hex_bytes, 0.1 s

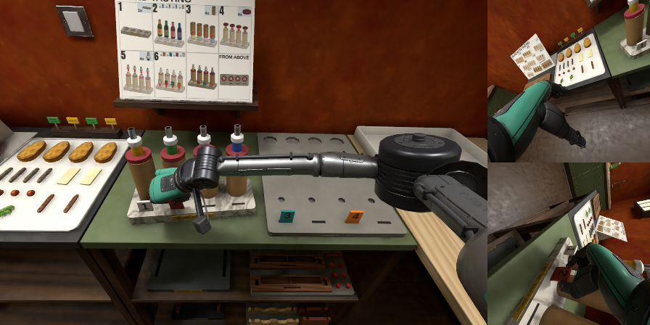R -163 464 424, -2 84 54, -99 5 -12, 17, tips 15 24 124, 15 68 125, 6 45 63, -10 42 56, -22 42 51. L -486 295 137, 0 100 0, 37 0 -93, 96, tips 15 12 123, 21 -106 124, 4 -106 125, -13 -107 122, -28 -104 102. Base. Head -22 33. Camera 537, 2 62 78, 100 -4 0

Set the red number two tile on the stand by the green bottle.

8147F582B7D47FE800FAB800800800800800800800800800800800800800800800800800800800800800000800800800800800800800800800800800800800800800800800800800800
